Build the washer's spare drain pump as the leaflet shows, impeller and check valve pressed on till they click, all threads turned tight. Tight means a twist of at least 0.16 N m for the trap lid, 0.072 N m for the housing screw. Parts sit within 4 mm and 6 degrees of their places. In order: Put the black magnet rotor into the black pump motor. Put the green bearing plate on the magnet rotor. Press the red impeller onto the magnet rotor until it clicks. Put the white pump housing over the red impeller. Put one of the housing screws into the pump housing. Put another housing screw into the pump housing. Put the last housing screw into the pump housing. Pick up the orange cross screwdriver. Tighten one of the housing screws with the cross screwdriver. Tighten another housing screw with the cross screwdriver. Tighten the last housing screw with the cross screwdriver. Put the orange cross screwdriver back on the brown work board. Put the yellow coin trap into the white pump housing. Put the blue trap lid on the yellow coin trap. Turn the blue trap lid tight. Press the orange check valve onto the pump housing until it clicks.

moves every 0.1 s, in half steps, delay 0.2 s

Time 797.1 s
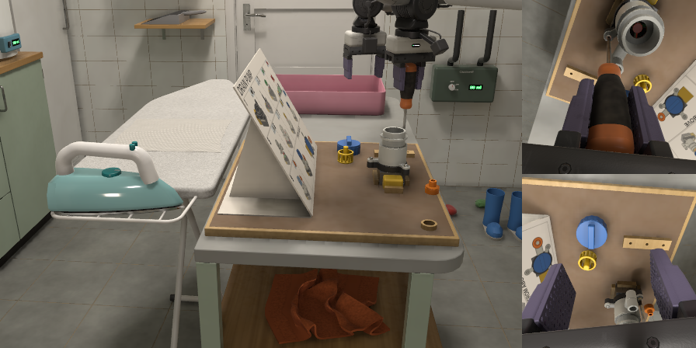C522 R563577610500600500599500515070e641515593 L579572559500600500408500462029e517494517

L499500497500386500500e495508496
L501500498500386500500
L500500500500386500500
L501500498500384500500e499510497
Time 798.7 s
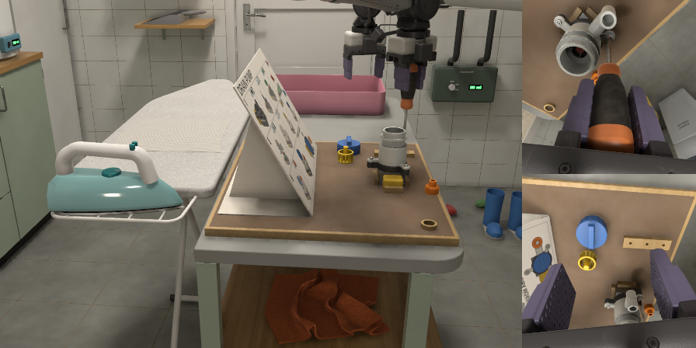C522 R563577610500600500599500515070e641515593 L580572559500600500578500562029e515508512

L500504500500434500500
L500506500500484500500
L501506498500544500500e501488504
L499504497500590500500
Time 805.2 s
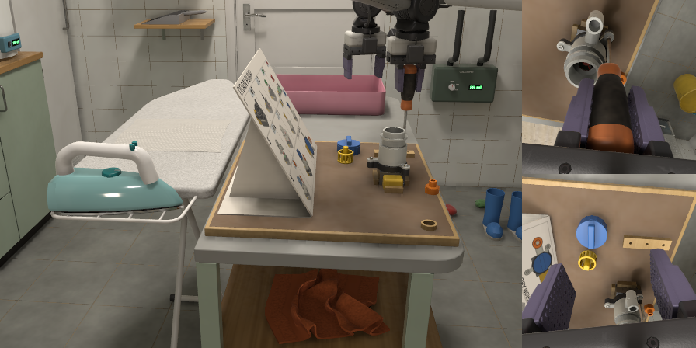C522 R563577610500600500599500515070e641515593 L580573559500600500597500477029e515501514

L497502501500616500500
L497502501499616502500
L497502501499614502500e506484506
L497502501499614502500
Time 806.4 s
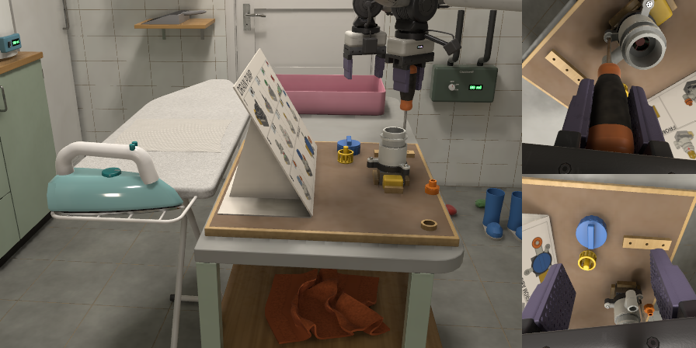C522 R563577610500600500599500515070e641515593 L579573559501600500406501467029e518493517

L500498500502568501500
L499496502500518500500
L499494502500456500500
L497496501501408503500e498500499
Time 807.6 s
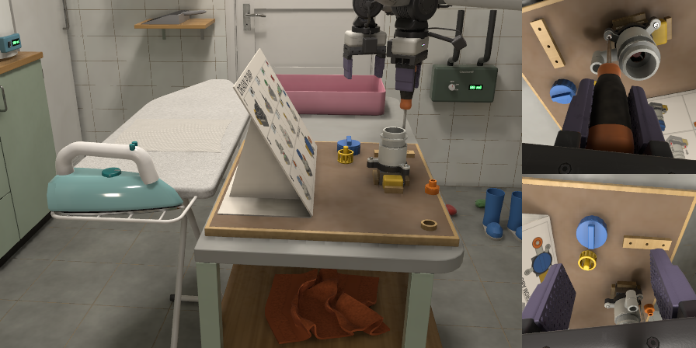C522 R563577610500600500599500515070e641515593 L579572559500600500468500405029e516495516

L501500498500384500500
L501498498500384500500
L503500499500386500500e499510497
L503500499500386500500
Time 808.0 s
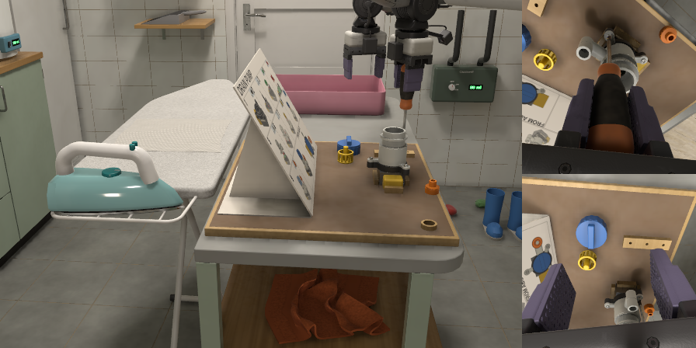C522 R563577610500600500599500515070e641515593 L579572559500600500551500414029e516498515

L502500501500386500500
L502500501500384500500e499516496
L502500501500384500500
L502498501500386500500
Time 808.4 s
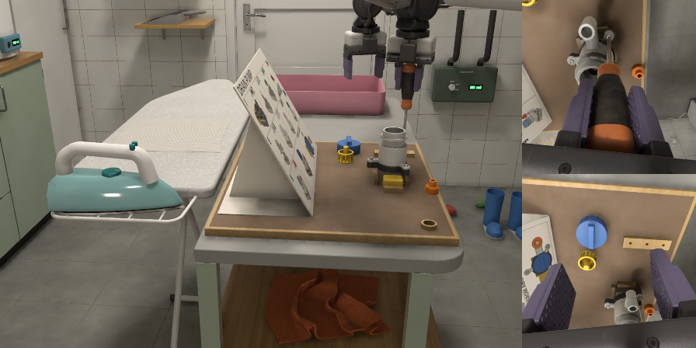C522 R563577610500600500599500515070e641515593 L580572559500600500598500481029e515501514

L500500500500386500500e498520493
L502500501500386500500
L501500503500386500500e500518494
L501500503500392500500
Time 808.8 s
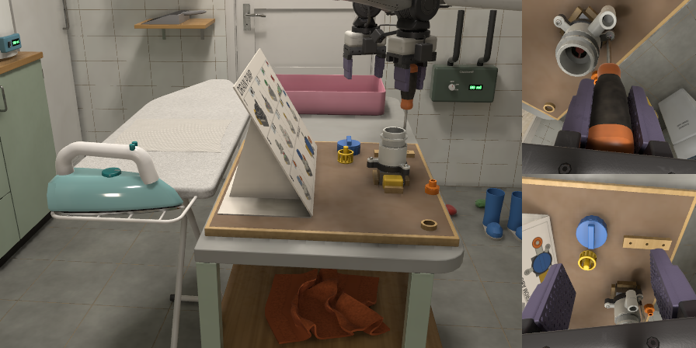C522 R563577610500600500599500515070e641515593 L580572559500600500578500562029e515506513

L499504502500432500500
L500508500500476500500
hold
hold
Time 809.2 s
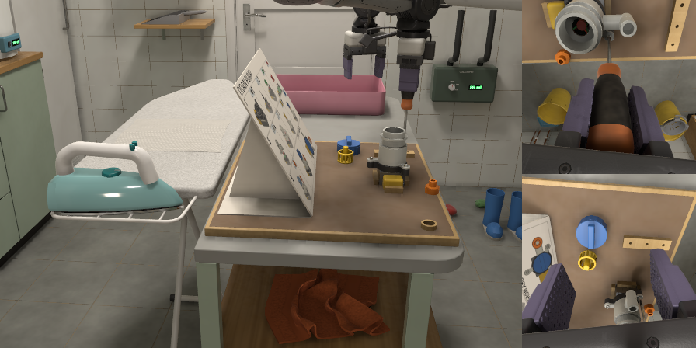C522 R563577610500600500599500515070e641515593 L580573559500600500528500596029e516509512

L501502498500548500500
L501502498500596500500e501478509
L499502497500614500500
L499502497500616500500
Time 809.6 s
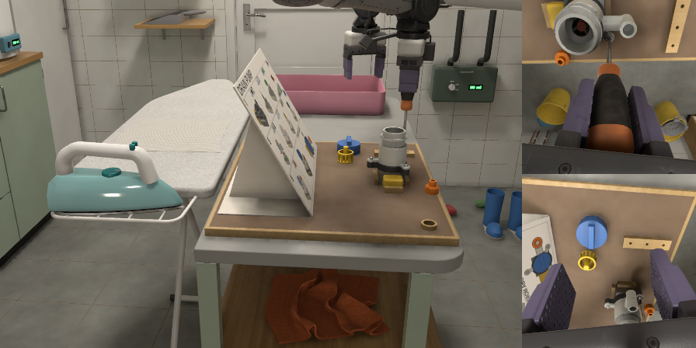C522 R563577610500600500599500515070e641515593 L580573559500600500549500587029e516507513

L499502497500614500500e500478506
L499502497500614500500
L498502499499614502500
L498502499499616502500e506480508
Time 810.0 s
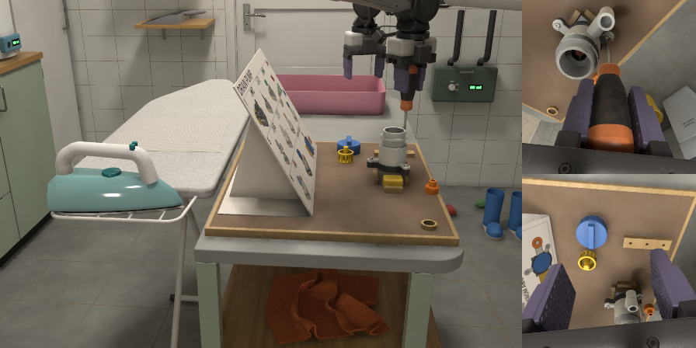C522 R563577610500600500599500515070e641515593 L580573559501600500598499520029e515502514

L498502499499616502500
L498502499500616500500
L497502501500614500500e503484505
L497502501499614502500
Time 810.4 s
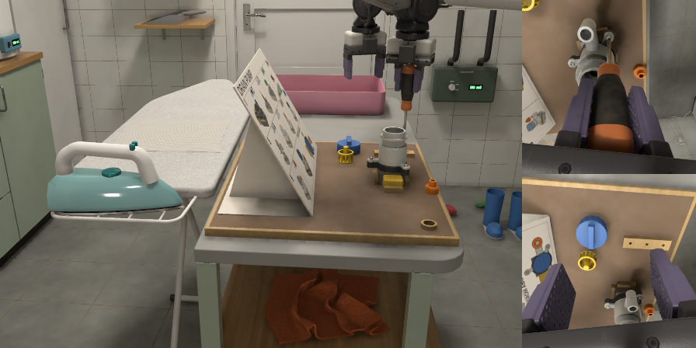C522 R563577610500600500599500515070e641515593 L580573559500600500579500439029e516499515

L497502501499614502500
L497502501499616502500e508484507
L499502502500616500500
L499502502501614503500
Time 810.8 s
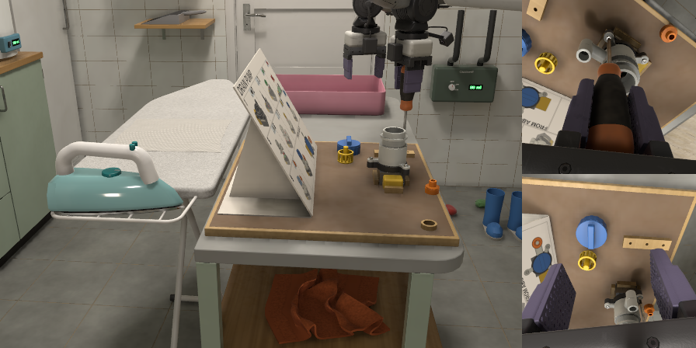C522 R563577610500600500599500515070e642515593 L579573559501600500506500400029e517496516

L500502500501614503500e507490504
L499502502502616501500
L499502502500616500500e505490504
L500502500502614501500
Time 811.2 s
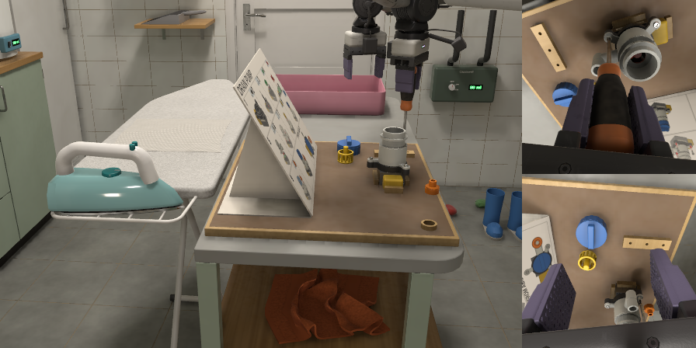C522 R563577610500600500599500515070e641515593 L579573559500600500428500430029e518494517

L502502501502614501500
L502502501502608501500e507492504
L500498500500568500500
L500496500502518501500
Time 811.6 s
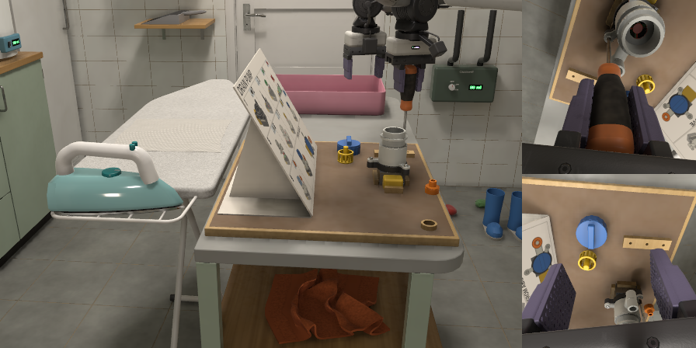C522 R563577610500600500599500515070e641515593 L580573560501600500400501507029e518492518

L500494500501456503500
L499496502499410502500
L497498501500388500500e500506500
L498500499500386500500
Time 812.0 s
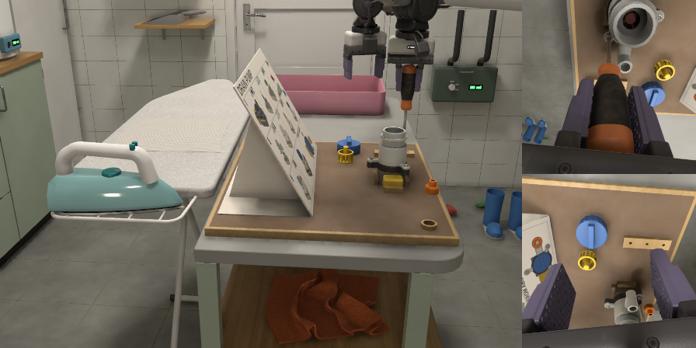C522 R563577610500600500599500515070e641515593 L580572560500600500400500504029e518492517

L499500497500386500500
L499500497500386500500e498506499
L498498499500384500500
L498498499500384500500
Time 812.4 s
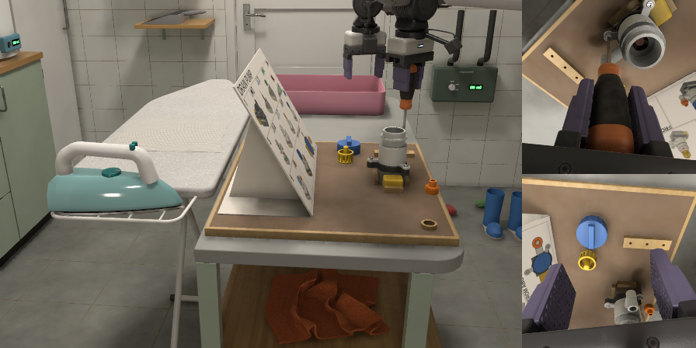C522 R563577610500600500599500515070e641515593 L579572559500600500431500428029e517494517

L501500498500386500500e497508497
L501502496500386500500
L503500499500384500500
L501500498499386502500e501512498
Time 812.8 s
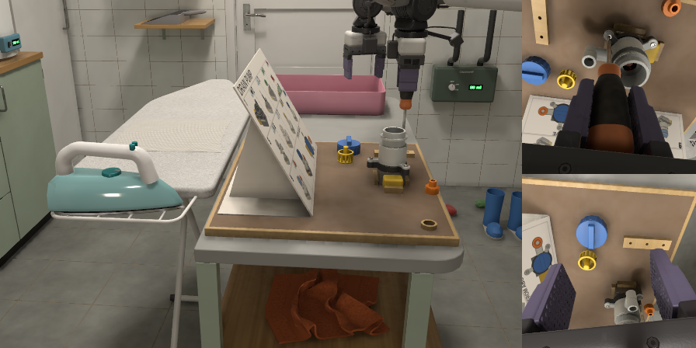C522 R563577610500600500599500515070e641515593 L579572559500600500510500400029e516496516

L501500498499386502500
L503500499500384500500
L503500499500384500500e497514495
L502500501500386500500
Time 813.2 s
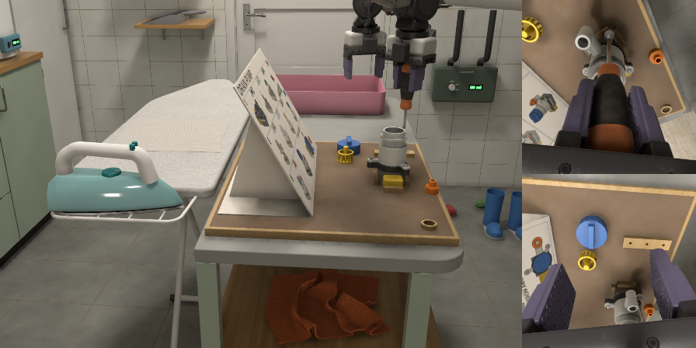C522 R563577610500600500599500515070e641515593 L579572559500600500582500442029e516499515

L501500503500386500500
L500500500500384500500e497514495
L500498500502386501500
L502500501502386501500
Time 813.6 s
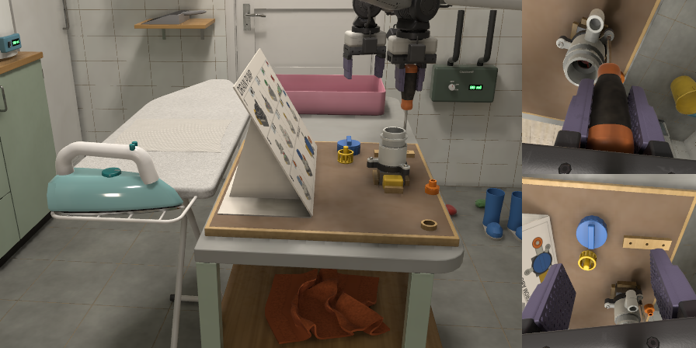C522 R563577610500600500599500515070e641515593 L580572559500600500597500524029e516502514

L502500501500386500500e498520493
L501500503500392500500
L501504503500432500500
L502506501500484500500
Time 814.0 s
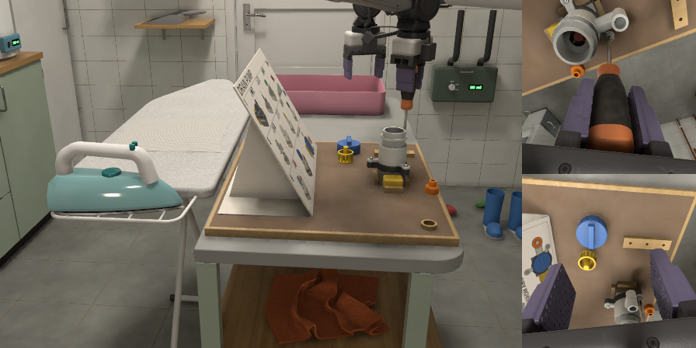C522 R563577610500600500599500515070e641515593 L580572559500600500546500589029e515506513

L501504498500544500500
L499502497500590500500e498480506
L499502497500610500500
L499502497500614500500
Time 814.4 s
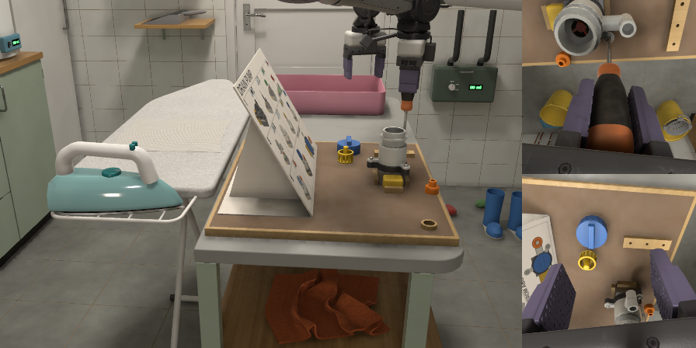C522 R563577610500600500599500515070e641515593 L580573559500600500549500587029e516506513

L499502497500614500500e505478510
L498502499500616500500
L498502499499616502500
L498502499499614502500e504484506
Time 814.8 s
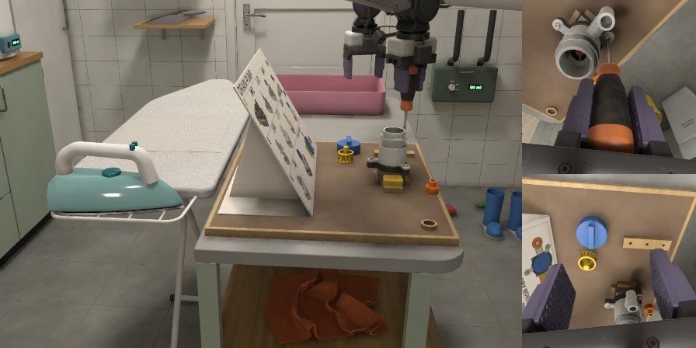C522 R563577610500600500599500515070e641515593 L580573559500600501598499520029e516501514

L498502499500614500500
L497502501500616500500
L497502501499616502500e504484506
L497502501499614502500
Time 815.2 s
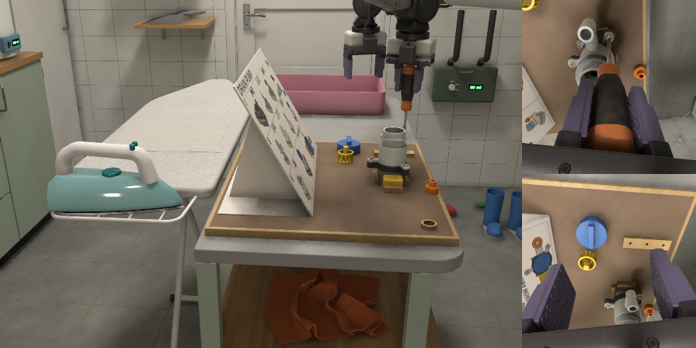C522 R563577610500600500599500515070e641515593 L579573559501600500579500439029e516498515

L497502501499614502500e506486506
L497502501499614502500
L499502502499616502500e507488504
L500502500502614501500
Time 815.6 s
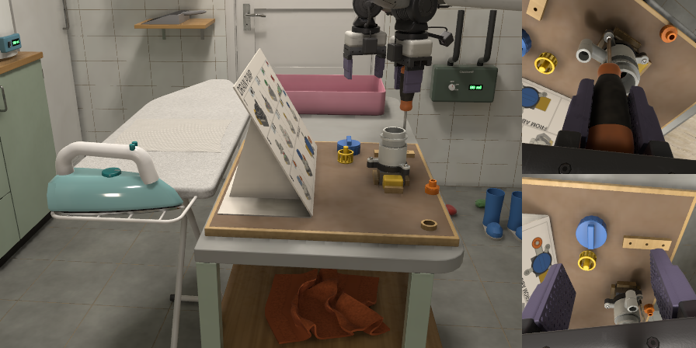C522 R563577610500600500599500515070e642515593 L579573559501600500506500400029e517495516

L500502500502616501500e505490504
L499502502500616500500
L501502503499614502500e509490505
L502502501502614501500
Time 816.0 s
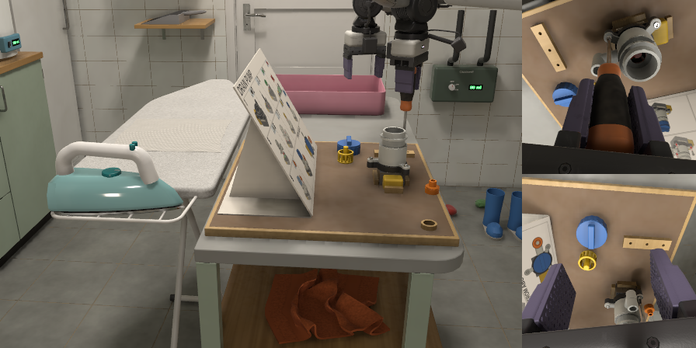C522 R563577610500600500599500515070e641515593 L579573559501600500428501430029e518493517

L500502500502614501500
L500502500500608500500e505492504
L500498500500568500500
L500496500501524503500
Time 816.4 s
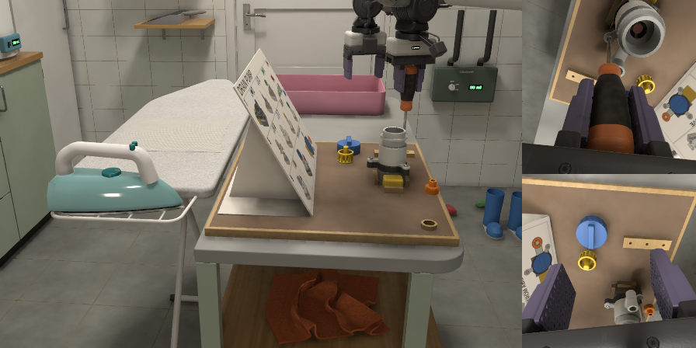C522 R563577610500600500599500515070e641515593 L580573560501600500400501508029e519492518

L500494500
hold
L499498502500500500500
hold
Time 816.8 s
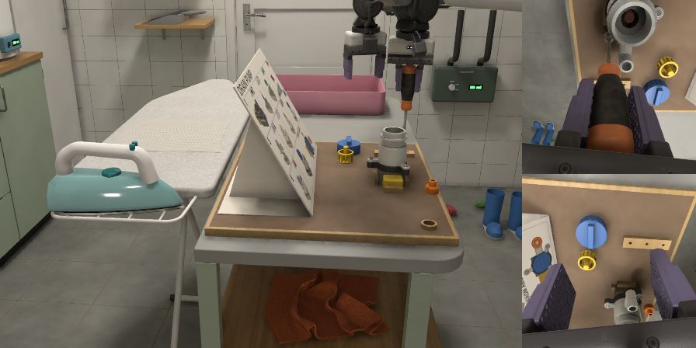C522 R563577610500600500599500515070e642515593 L580572559500600500404500527029e519491518

hold
L500500500500452500500
L500500500500404500500
L498500499500386500500e498502499
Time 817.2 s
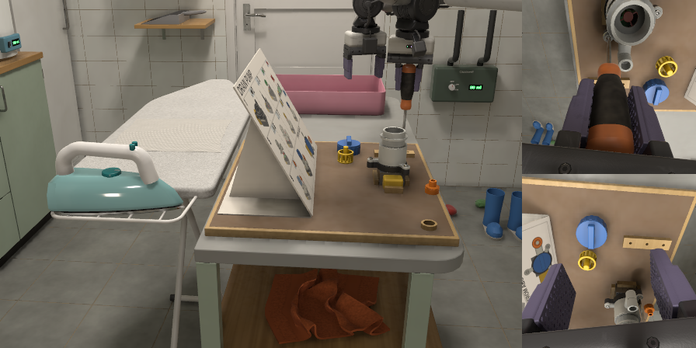C522 R563577610500600500599500515070e642515593 L580572560500600500401500514029e519491518

L498500499500386500500
L498498499500386500500
L499498497500386500500
L499500497500386500500e495508496
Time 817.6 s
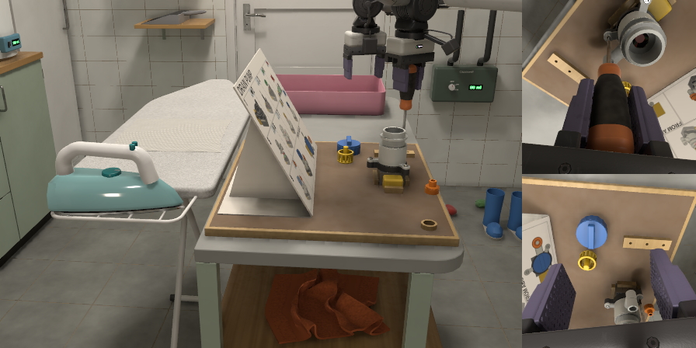C522 R563577610500600500599500515070e642515593 L579572560500600500424500435029e518493517

L501500498500386500500
L500500500500386500500e497508497
L501500498499384502500
L501500498499384502500e499508497
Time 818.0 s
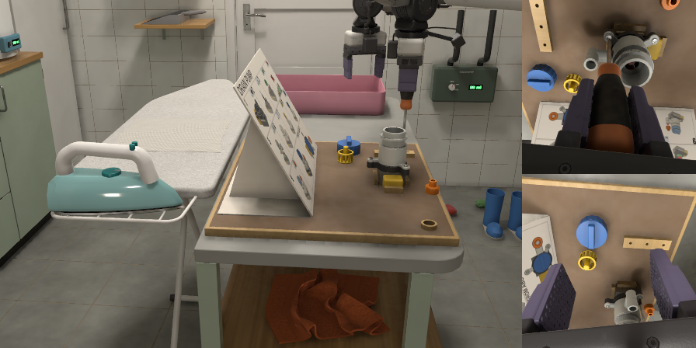C522 R563577610500600500599500515070e641515593 L579572559501600500499500400029e517495516

L503500499500386500500
L501500498500386500500e497510497
L501500498500384500500
L503500499500384500500
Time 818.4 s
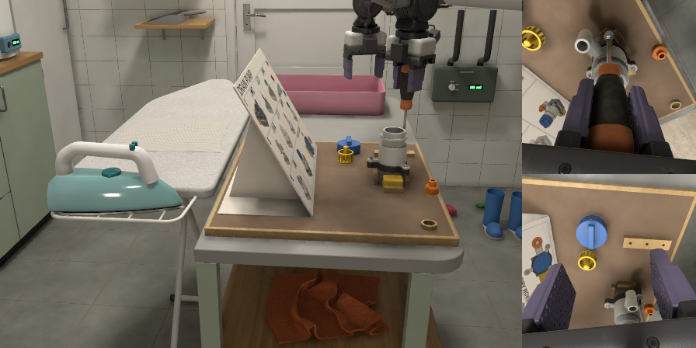C522 R563577610500600500599500515070e641515593 L579572559500600500575500434029e516497516

L503500499500386500500e501512498
L502500501500386500500
L502500501500386500500
L502500501500386500500
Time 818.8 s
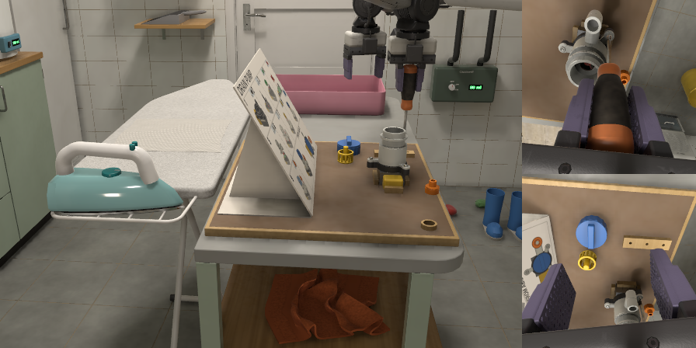C522 R563577610500600500599500515070e641515593 L580572559500600500599500513029e516500515

L501498503500384500500e499514496
L499500502500384500500
L501500503500394500500
L502504501500434500500
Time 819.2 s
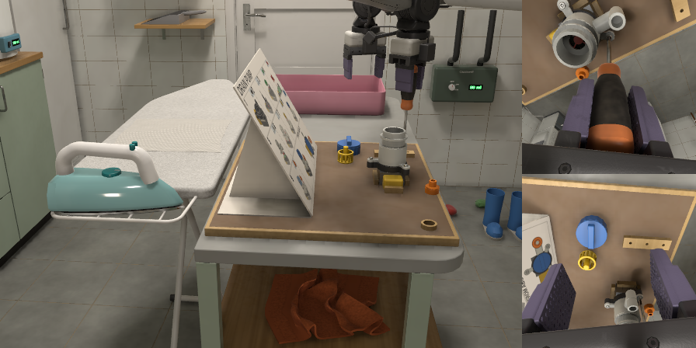C522 R563577610500600500599500515070e641515593 L580572559500600500555500584029e516504513

L500506500500482500500
L501506498500544500500e503490505
L501502498500590500500
L501502498500612500500
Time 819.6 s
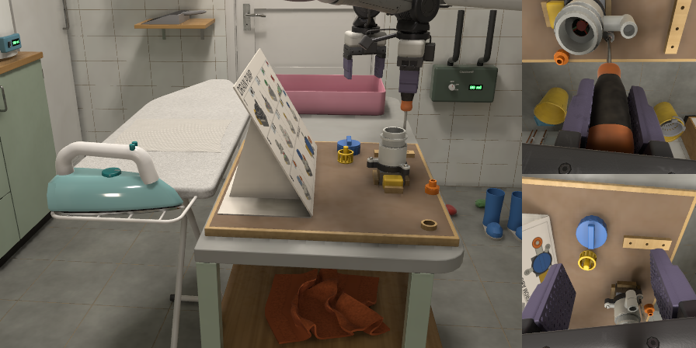C522 R563577610500600500599500515070e641515593 L580573559500600500533500594029e516506513

L499502497500616500500e502480507
L499502497500616500500
L499502497500616500500e504480508
L498502499500616500500
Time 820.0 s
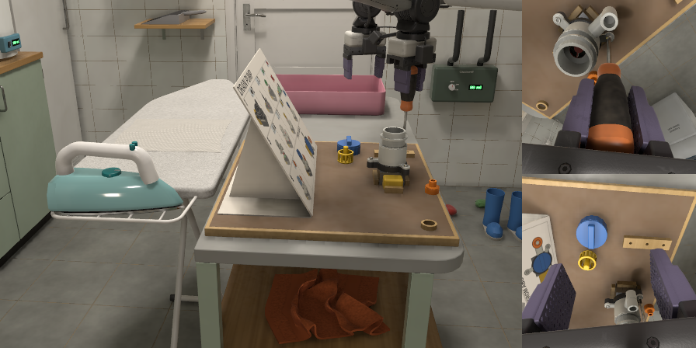C522 R563577610500600500599500515070e641515593 L580573559500600500595500531029e516501514

L498502499500616500500
L498502499500614500500e504486506
L498502499500614500500
L497502501500614500500
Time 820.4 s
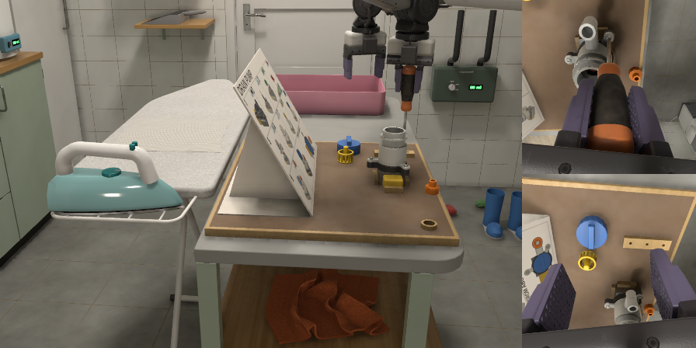C522 R563577610500600500599500515070e641515593 L579573559500600500585500448029e516498515

L499502502500616500500e506486506
L499502502499616502500
L500502500501614503500
L500502500502614501500e503488503
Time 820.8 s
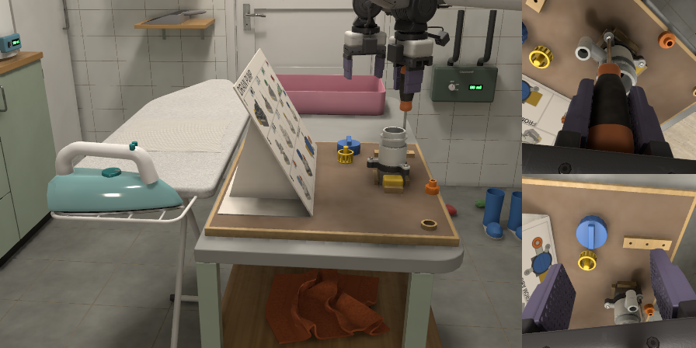C522 R563577610500600500599500515070e641515593 L579573559501600500516500401029e517495516

L499502502500616500500
L499502502500616500500
L499502502500614500500e505492504
L500502500500614500500
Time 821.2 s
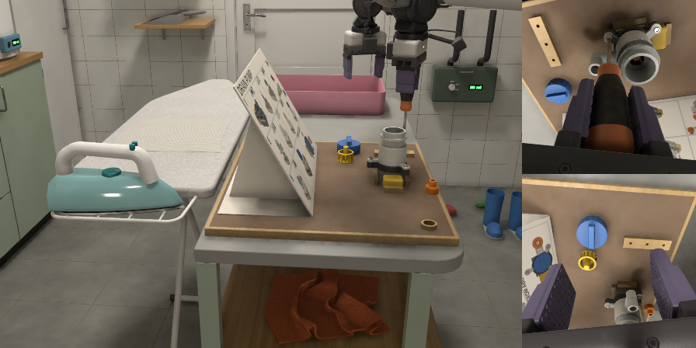C522 R563577610500600500599500515070e641515593 L579573559500600500436500423029e518493517

L502502501502614501500
L502502501502616501500e507492504
L502502501500608500500
L502498501500568500500
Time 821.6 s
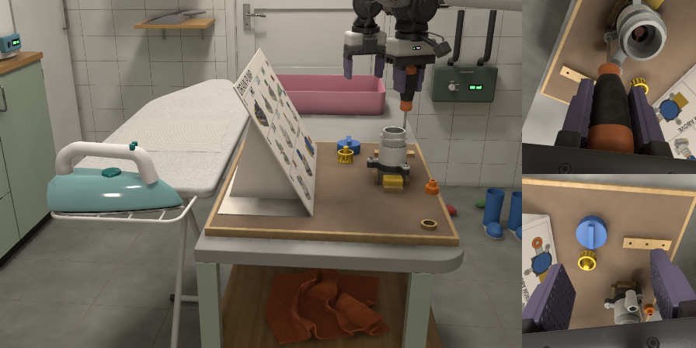C522 R563577610500600500599500515070e642515593 L580573560501600500400501498029e519492518

L500496500502518501500
L500494500500456500500
L497496501500408500500e498500499
L498498499500388500500
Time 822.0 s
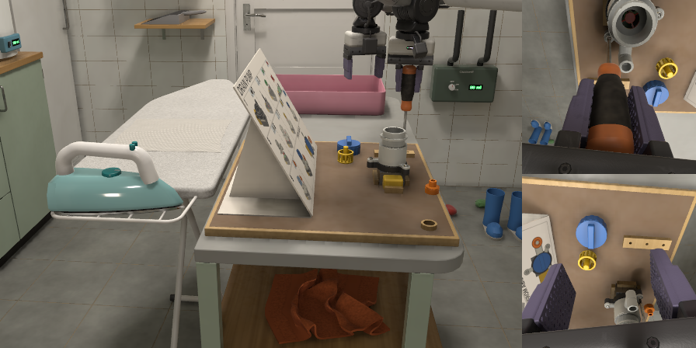C522 R563577610500600500599500515070e642515593 L580573560500600500401500513029e519491518

L498500499500386500500
L498500499500386500500e500506500
L499500497499386502500
L501500498499386502500
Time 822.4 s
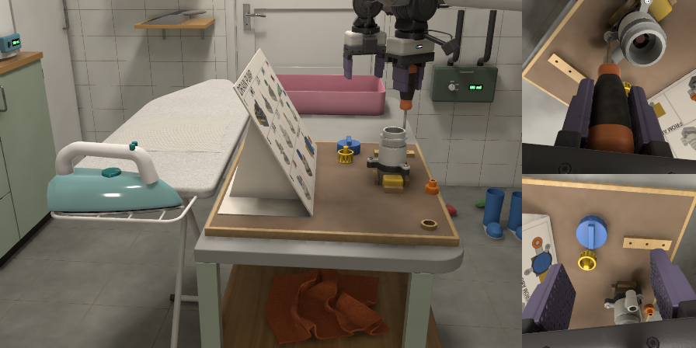C522 R563577610500600500599500515070e641515593 L579573560500600500424500435029e518492517

L501500498500386500500e495506496
L499498497500386500500
L498498499500384500500
L501500498500384500500e495508496
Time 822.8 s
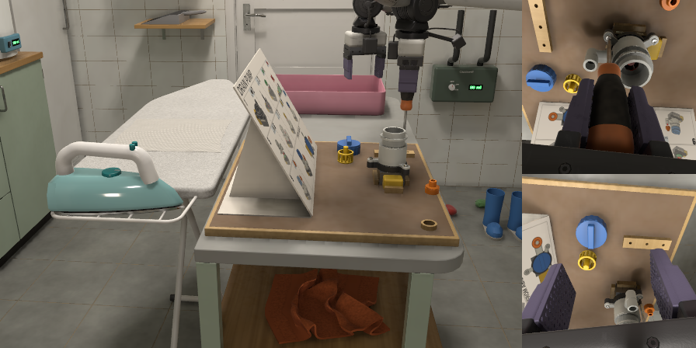C522 R563577610500600500599500515070e641515593 L579573559500600500488500401029e517494517

L503502499500386500500
L503500499500386500500
L503500499500384500500e499510497
L503498499500384500500
